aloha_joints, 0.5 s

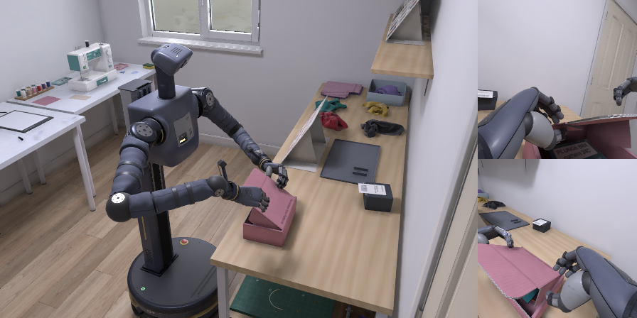R joints 57 64 -60 114 87 -42 25, 514 -160 201, -7 49 -87, 90 41 16, 40, tips 15 19 124, 21 74 125, 4 74 125, -12 75 122, -27 77 109. L joints 12 44 -41 114 -40 -7 130, 513 72 143, 35 -85 -39, -85 -11 -52, 12, tips 15 -27 124, 21 -56 123, 6 -54 125, -12 -58 123, -27 -57 109. Torso joints 661. Base. Camera 995 -1277 1085, -38 78 -50, 90 43 -1
[0.205, 0.767, -0.709, 1.985, -0.700, -0.128, 2.270, 0.13, 0.015, -0.027, 0.124, 0.021, -0.056, 0.123, 0.006, -0.054, 0.125, -0.012, -0.058, 0.123, -0.027, -0.057, 0.109, 0.994, 1.122, -1.048, 1.981, 1.512, -0.739, 0.428, 0.42, 0.015, 0.019, 0.124, 0.021, 0.074, 0.125, 0.004, 0.074, 0.125, -0.012, 0.075, 0.122, -0.027, 0.077, 0.109, 0.661, 0.000, 0.000, 0.000]

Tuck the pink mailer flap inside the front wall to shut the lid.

[0.207, 0.771, -0.723, 1.991, -0.659, -0.153, 2.295, 0.00, 0.018, -0.034, 0.123, 0.021, -0.056, 0.123, 0.007, -0.056, 0.126, -0.011, -0.050, 0.120, -0.027, -0.057, 0.109, 1.263, 0.711, -1.190, 2.187, 0.834, -1.442, 1.231, 0.42, 0.015, 0.019, 0.124, 0.021, 0.075, 0.125, 0.004, 0.074, 0.125, -0.012, 0.075, 0.122, -0.028, 0.077, 0.110, 0.661, 0.000, 0.000, 0.001]
